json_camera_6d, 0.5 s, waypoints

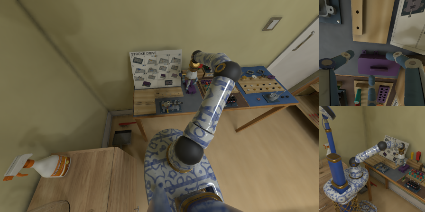R 243 -184 899, -1 55 84, 33 -79 52, 81, tips 0 -55 147, 39 23 146, -40 23 146. Base. Head -14 57. Camera 728, 0 -54 -84
{"arm": {"position": [0.243, -0.184, 0.899], "rotation": [-0.943, -0.284, 0.172, 0.332, -0.787, 0.521], "gripper": 0.081, "thumb": [0.000, -0.055, 0.147], "index": [0.039, 0.023, 0.146], "middle": [-0.040, 0.023, 0.146]}, "base": [0.000, 0.000, 0.000], "head": [-0.251, 1.001]}

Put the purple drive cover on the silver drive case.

{"arm": {"position": [0.274, -0.198, 0.931], "rotation": [-0.919, -0.333, 0.210, 0.394, -0.773, 0.497], "gripper": 0.042, "thumb": [0.000, -0.035, 0.136], "index": [0.023, 0.013, 0.133], "middle": [-0.023, 0.013, 0.133]}, "base": [0.000, 0.000, 0.000], "head": [-0.253, 1.000]}
